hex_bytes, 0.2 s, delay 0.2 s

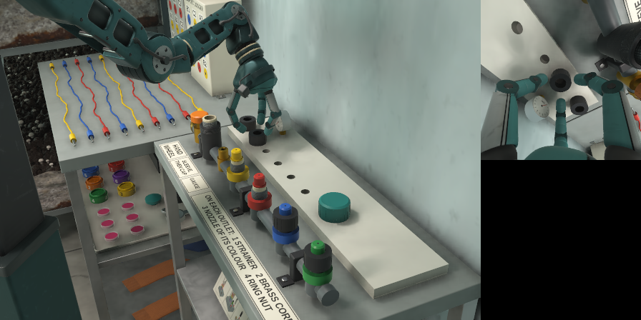R 11 541 1142, 0 100 0, -69 0 72, 51, tips 0 -34 153, 29 17 152, -29 17 153. Base. Camera 1468, -2 48 87, 100 5 0

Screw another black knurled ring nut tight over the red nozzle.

7FA7FA88C800800800A8C800800800800800800800800800800800800
